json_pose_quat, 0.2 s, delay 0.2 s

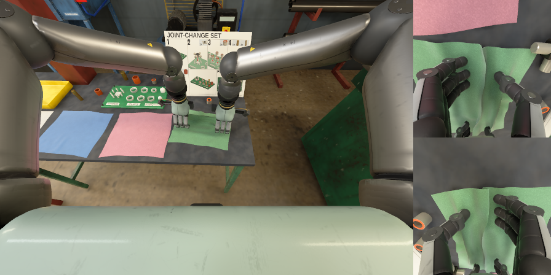R 531 -78 9, 9 -1 -100, -98 17 -9, 40, tips 0 -30 145, 23 27 147, 0 28 146, -23 29 147. L 563 106 9, 9 -1 -100, 98 -17 10, 39, tips 0 29 145, 23 -32 147, 0 -28 146, -23 -28 147. Base. Head 0 57. Camera 123 0 534, 54 0 -84, 0 -100 0
{"right": {"position": [0.531, -0.078, 0.009], "rotation": [0.030, -0.645, 0.763, -0.034], "gripper": 0.040, "thumb": [0.000, -0.030, 0.145], "index": [0.023, 0.027, 0.147], "middle": [0.000, 0.028, 0.146], "ring": [-0.023, 0.029, 0.147]}, "left": {"position": [0.563, 0.106, 0.009], "rotation": [0.036, 0.764, 0.643, 0.032], "gripper": 0.039, "thumb": [0.000, 0.029, 0.145], "index": [0.023, -0.032, 0.147], "middle": [0.000, -0.028, 0.146], "ring": [-0.023, -0.028, 0.147]}, "base": [0.000, 0.000, 0.000], "head": [0.000, 1.000]}

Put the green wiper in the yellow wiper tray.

{"right": {"position": [0.524, -0.077, 0.013], "rotation": [0.031, -0.644, 0.763, -0.037], "thumb": [0.000, -0.029, 0.145], "index": [0.023, 0.028, 0.147], "ring": [-0.023, 0.027, 0.147]}, "left": {"position": [0.556, 0.107, 0.013], "rotation": [0.041, 0.765, 0.642, 0.033], "gripper": 0.040, "index": [0.023, -0.027, 0.147]}, "head": [0.001, 1.000]}
